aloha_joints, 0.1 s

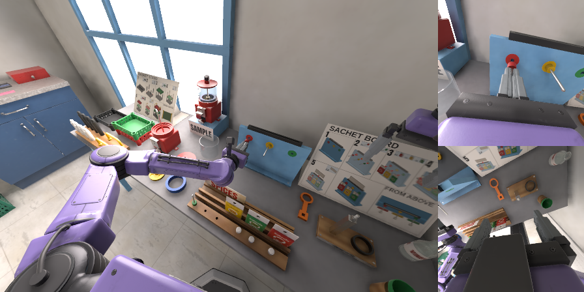R joints 156 52 48 97 82 126 -163, 451 -300 345, 0 0 -100, -46 -89 0, 94. L joints 82 42 81 116 -26 71 77, 611 60 164, 96 -24 -18, -24 -97 0, 5. Torso joints 692. Base. Camera 129 25 609, 69 22 -69, 30 -95 0
[1.436, 0.735, 1.405, 2.024, -0.448, 1.241, 1.338, 0.05, 2.716, 0.909, 0.838, 1.692, 1.432, 2.202, -2.853, 1.00, 0.692, 0.000, 0.000, 0.000]

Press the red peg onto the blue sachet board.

[1.435, 0.710, 1.415, 1.972, -0.425, 1.205, 1.353, 0.00, 2.716, 0.909, 0.838, 1.692, 1.433, 2.202, -2.853, 1.00, 0.692, 0.000, 0.000, 0.000]
